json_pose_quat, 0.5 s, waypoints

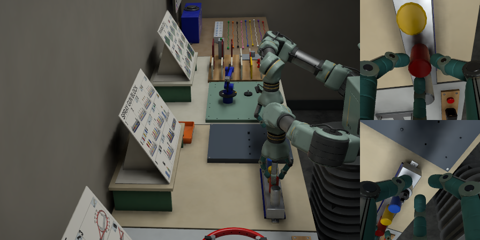R 392 -104 158, 0 0 -100, -100 9 0, 26, tips 0 -21 146, 19 11 146, -18 10 146. L 417 158 91, 0 0 -100, -96 -29 0, 34, tips 0 25 147, 22 -12 146, -21 -13 146. Base. Camera 693 1539 1037, 2 -89 -46, -100 0 -5
{"right": {"position": [0.392, -0.104, 0.158], "rotation": [0.001, 0.676, -0.737, 0.000], "gripper": 0.026, "thumb": [0.000, -0.021, 0.146], "index": [0.019, 0.011, 0.146], "middle": [-0.018, 0.010, 0.146]}, "left": {"position": [0.417, 0.158, 0.091], "rotation": [0.001, 0.802, -0.597, 0.000], "gripper": 0.034, "thumb": [0.000, 0.025, 0.147], "index": [0.022, -0.012, 0.146], "middle": [-0.021, -0.013, 0.146]}, "base": [0.000, 0.000, 0.000]}

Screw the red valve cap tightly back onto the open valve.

{"right": {"rotation": [0.001, 0.676, -0.737, 0.001], "gripper": 0.027, "middle": [-0.018, 0.011, 0.146]}, "left": {"position": [0.417, 0.159, 0.096], "rotation": [0.001, 1.000, 0.026, 0.000], "gripper": 0.038, "thumb": [0.000, 0.027, 0.147], "index": [0.024, -0.014, 0.147], "middle": [-0.023, -0.013, 0.146]}}
